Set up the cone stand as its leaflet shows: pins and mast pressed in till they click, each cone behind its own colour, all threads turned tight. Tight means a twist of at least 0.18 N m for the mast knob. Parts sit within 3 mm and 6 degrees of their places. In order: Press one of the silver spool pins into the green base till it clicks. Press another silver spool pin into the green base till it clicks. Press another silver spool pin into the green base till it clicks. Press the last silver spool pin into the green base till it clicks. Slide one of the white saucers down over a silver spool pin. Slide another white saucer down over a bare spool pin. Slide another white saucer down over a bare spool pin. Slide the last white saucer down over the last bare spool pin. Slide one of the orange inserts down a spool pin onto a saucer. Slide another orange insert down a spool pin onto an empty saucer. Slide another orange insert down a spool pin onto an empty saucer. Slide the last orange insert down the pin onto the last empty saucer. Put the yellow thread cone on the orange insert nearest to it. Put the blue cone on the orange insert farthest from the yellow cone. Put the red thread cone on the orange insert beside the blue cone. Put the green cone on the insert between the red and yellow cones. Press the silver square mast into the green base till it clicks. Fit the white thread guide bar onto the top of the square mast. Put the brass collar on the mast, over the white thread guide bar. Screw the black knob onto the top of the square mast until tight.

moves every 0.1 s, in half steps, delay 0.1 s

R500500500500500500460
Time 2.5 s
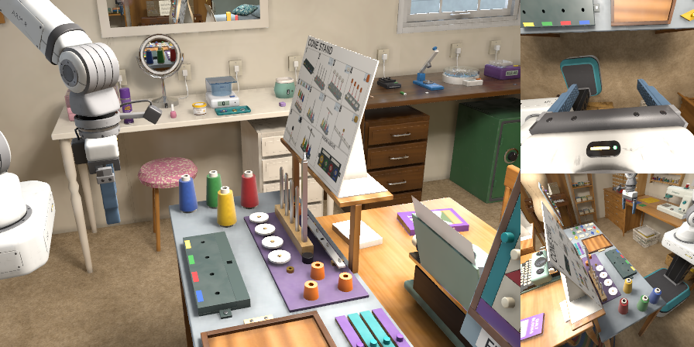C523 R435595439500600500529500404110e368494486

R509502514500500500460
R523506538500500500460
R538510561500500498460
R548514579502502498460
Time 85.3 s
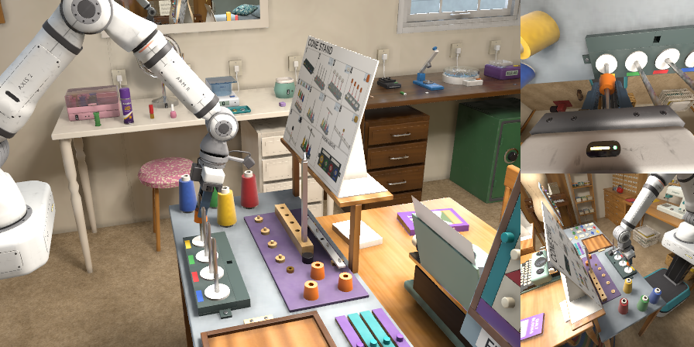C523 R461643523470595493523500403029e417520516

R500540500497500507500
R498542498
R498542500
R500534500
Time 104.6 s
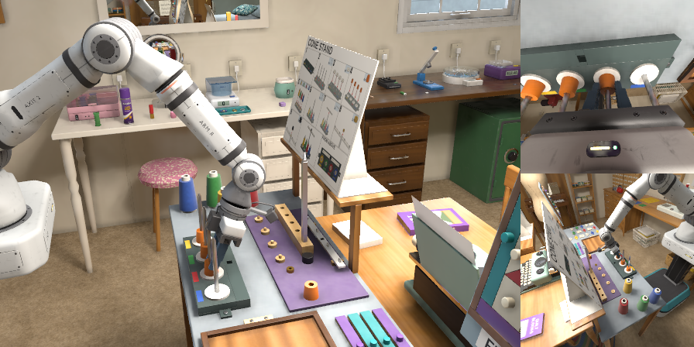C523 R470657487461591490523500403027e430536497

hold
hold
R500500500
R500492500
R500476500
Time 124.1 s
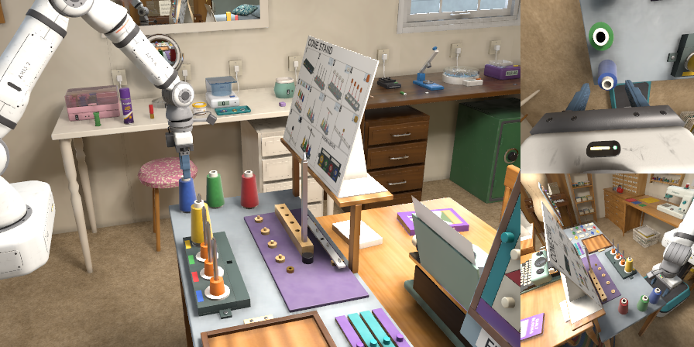C523 R445639580500600500524500403066e396513542

hold
hold
R500520500
R500542500
R500556500
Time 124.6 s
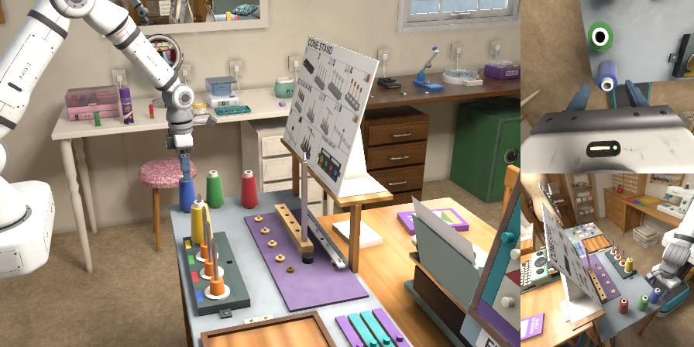C523 R445642580500600500524500403066e397514542

R500556498
R500548498
R500534500
R500518502
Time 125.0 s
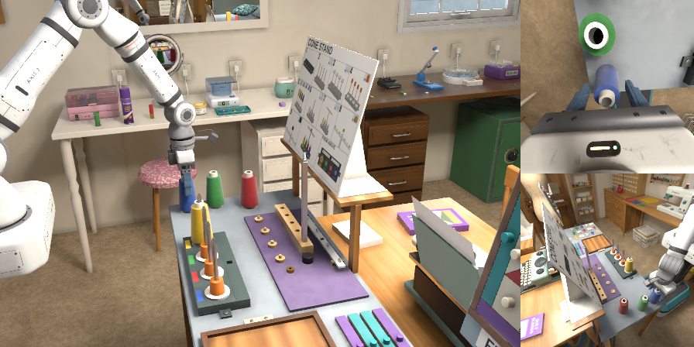C523 R445653580500600500524500403066e402520546

hold
hold
hold
R498500498500498500474
hold
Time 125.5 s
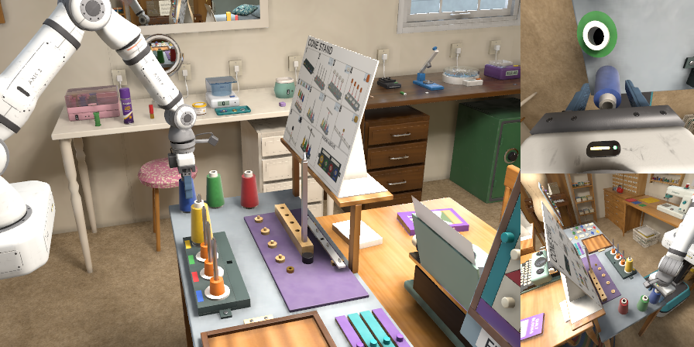C523 R446654580500600500524500403066e403521547

hold
hold
hold
hold
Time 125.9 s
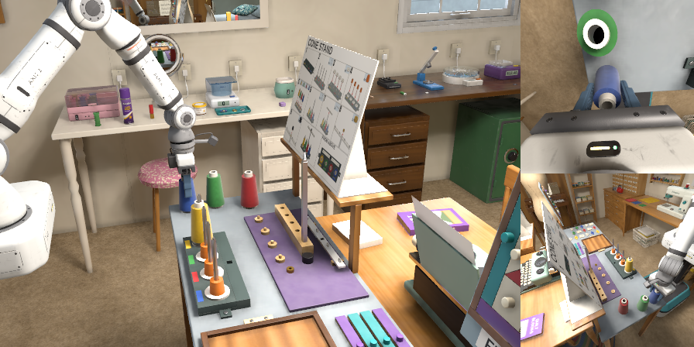C523 R445655580500600500525500403047e403521547

R500496500
R500492500
R507480492500500500504
R516462480
R532448460
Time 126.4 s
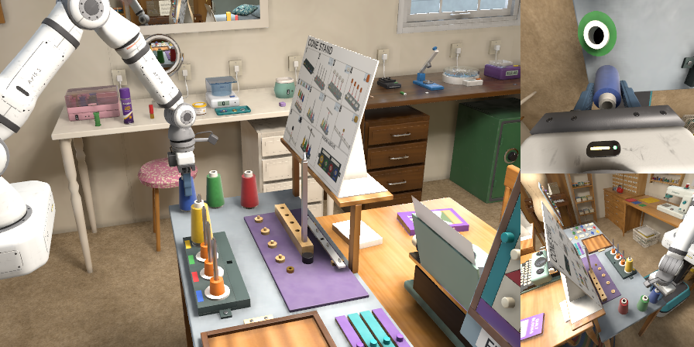C523 R446653580500600500525500403047e402520546

R548444440
R560448427
R563454423
R562458419
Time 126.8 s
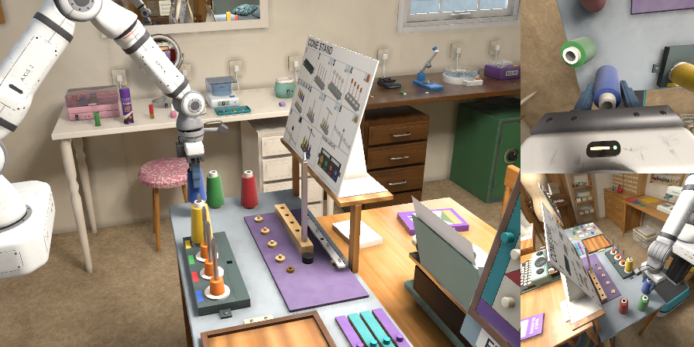C523 R455642568500600501525501403047e402514536

R564458418
R561458417
R557458414
R547458410
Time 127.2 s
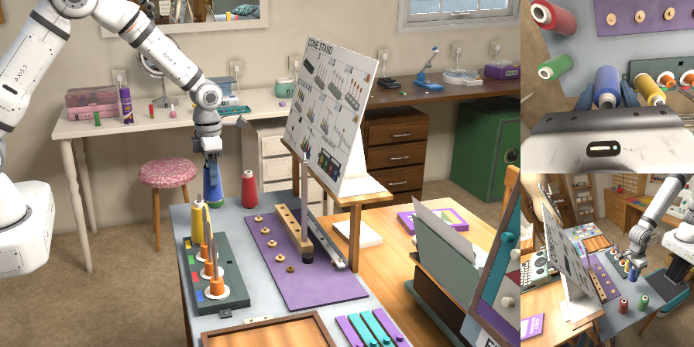C523 R470631548500600501525501403047e405512522

R541458407
R534458404
R527456402
R517458400
